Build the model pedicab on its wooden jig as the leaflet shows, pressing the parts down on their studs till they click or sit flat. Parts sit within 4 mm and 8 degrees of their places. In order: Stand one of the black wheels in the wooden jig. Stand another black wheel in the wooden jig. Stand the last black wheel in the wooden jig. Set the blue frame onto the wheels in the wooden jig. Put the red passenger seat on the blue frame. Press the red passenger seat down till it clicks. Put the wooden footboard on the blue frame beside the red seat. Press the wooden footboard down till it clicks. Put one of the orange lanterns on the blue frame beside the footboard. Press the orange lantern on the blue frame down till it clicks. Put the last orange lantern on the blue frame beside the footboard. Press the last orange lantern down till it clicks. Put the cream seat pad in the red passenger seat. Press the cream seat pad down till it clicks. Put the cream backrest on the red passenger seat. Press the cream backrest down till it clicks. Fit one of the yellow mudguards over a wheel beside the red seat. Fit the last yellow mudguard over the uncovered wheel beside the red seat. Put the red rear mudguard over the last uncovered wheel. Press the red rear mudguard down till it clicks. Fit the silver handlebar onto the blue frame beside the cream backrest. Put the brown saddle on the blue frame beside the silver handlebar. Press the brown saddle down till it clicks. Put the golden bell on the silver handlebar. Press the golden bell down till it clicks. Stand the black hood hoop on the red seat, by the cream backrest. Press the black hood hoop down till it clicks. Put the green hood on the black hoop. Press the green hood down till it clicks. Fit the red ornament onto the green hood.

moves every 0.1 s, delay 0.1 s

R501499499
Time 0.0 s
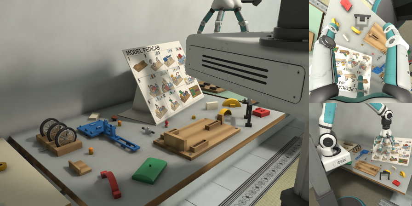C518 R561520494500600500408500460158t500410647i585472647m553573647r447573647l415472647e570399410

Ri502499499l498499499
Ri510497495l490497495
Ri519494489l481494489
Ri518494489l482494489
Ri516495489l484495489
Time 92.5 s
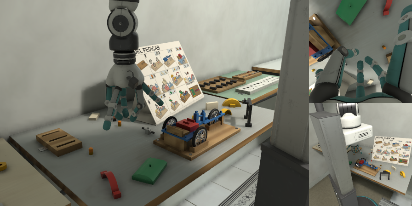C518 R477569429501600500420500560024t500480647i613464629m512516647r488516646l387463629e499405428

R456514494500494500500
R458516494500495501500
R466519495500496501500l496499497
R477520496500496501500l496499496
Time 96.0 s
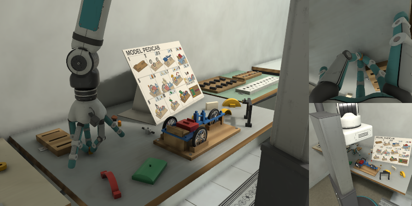C518 R453592427500600500414500550006t500492645i603467637m507510646r493510646l396466637e493435425

R502492500500499500500i494502504
R504480500500496500500i493502504l503501502
R511472502500492500500i495501503l501500501
R523472505500487501500
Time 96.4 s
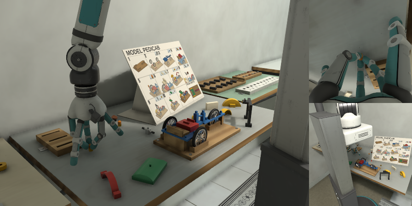C518 R453588427500600500412500548006t500492645i596469642m507510646r493510646l400467640e493431425

R532475507500484501500i497501501l500501500
R536479508500483500500
R538483508500482500500
R539485508501482500500i498501501r521472472l502500501
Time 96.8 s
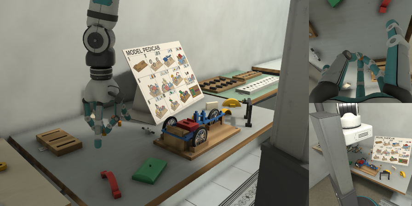C518 R465577429499600500404499528006t500492645i591470644m507510646r493510646l402469641e495417428

R539486509501483500500
R539487509500483500500
R540488509500482500500m479471471l502501501
R540489509500482500500
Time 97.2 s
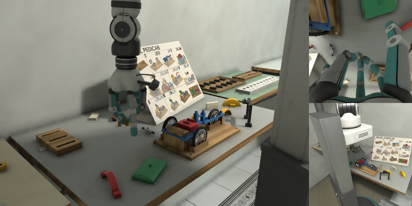C518 R482571433498600500400498501006t500492645i590471645m507510646r493510646l403469642e498408431

R540491508500483500500
R540493508500483501500t500533471l502501501
R538499508500483501500
R532507507500485500500m479471470r521472471l503500501
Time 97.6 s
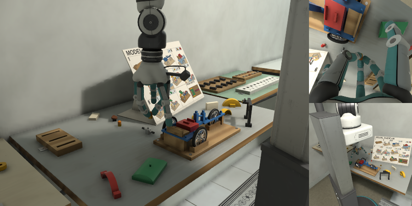C518 R499568437498600500403497474006t500492645i589471645m507510646r493510646l405470643e501403437

R522513505500489500500
R510517502500494500500l503500501
R503514500l503501501
hold
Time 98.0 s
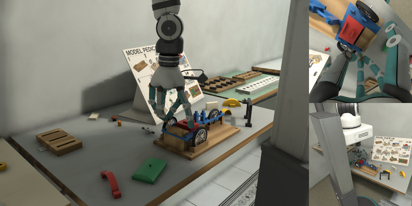C518 R508573439497600499409497458006t500492645i589471645m507510646r493510646l409470644e500409442

hold
R501499500
hold
R501500500501500502500
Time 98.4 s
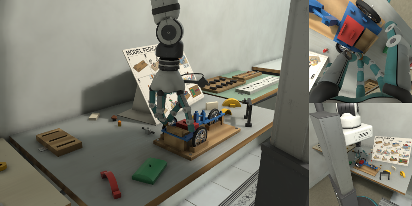C518 R509575439497600499409497458006t500492645i589471645m507510646r493510646l411471645e499411443

R501501499501500504500
R501503498500500504500
R502505499
R502505500
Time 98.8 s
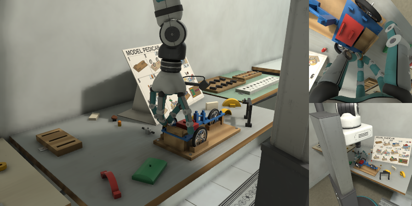C518 R508576439493600500409493458006t500492645i589471645m507510646r493510646l411471645e499412442

R501505500
Rt500532472
R501501500
hold
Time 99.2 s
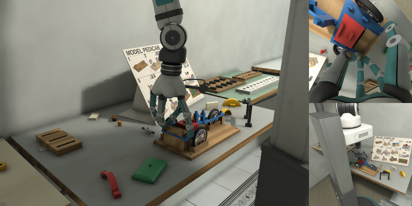C518 R508578439493600499409493458006t500492645i589471645m507510646r493510646l411471645e498414443

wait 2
R501501499t500518488m488484487r512484488
R501502499t500501500m500499500r500499500
Rt500499500m500501500r500501500
hold
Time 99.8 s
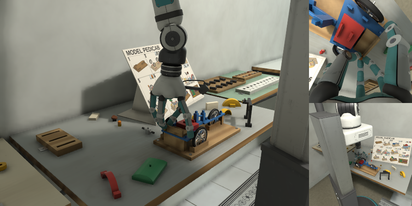C518 R508578439493600499409493458008t500491646i589471645m507511647r492511646l411471645e498415443

Rt500500499m500500499r500500499
Rt500499499m500500499r500500499
Rt500496499m502502499r498502499
Rm502503499r498503499
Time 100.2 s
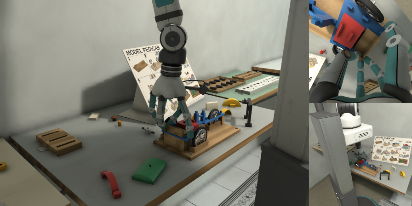C518 R508578439493600499409493458012t500489645i589471645m508512647r491512646l411471645e498415443

R501496500t500497500
R501492500m501501500r500501500
R501489500t500498501i508497496m500500501r501499501l492498496
R501488500t500498501i513496492r500499501l487496492
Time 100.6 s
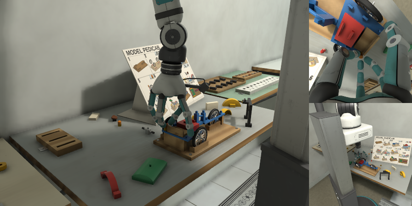C518 R508576439493600499409493458018t500485645i590471645m510515646r490515646l411471645e499414443

R501492500t500498501i516495490l487496492
Ri513496491l488496492
Ri511496492l491497494
Ri507497494l493498495
